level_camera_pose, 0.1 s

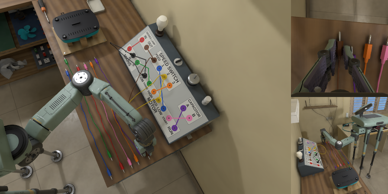R 99 985 137, 13 97 -21, -85 0 -52, 13. Base. Camera 1008, 9 91 40, 100 -10 0
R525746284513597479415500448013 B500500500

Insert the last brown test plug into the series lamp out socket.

R525743285513597479415500448008
